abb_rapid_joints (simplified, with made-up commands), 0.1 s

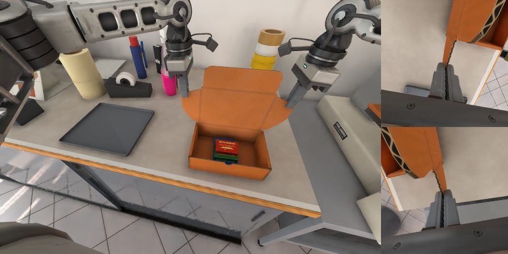R joints 103 33 -98 74 -75 90 -54, 532 -180 199, -2 8 -100, 100 7 -2, 2. L joints 102 32 -95 81 -77 89 -36, 510 137 199, -1 -9 -100, -100 -7 1, 2. Torso joints 484. Base. Head 14 46. Camera 118 20 459, 68 17 -72, 25 -97 0
T_ROB_R: MoveAbsJ [102.6,32.9,-97.7,73.6,-75.3,90.3,-53.9], v10, fine, tool0;
T_ROB_R: g_MoveTo 2.1;
T_ROB_L: MoveAbsJ [101.7,31.5,-94.8,81.0,-76.7,89.2,-36.4], v10, fine, tool0;
T_ROB_L: g_MoveTo 1.9;
Set_torso [484.4];
Set_base [0.0,0.0,0.0];
Set_head [14.3,45.7];

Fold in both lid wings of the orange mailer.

T_ROB_R: g_MoveTo 0.0;
T_ROB_L: g_MoveTo 0.4;
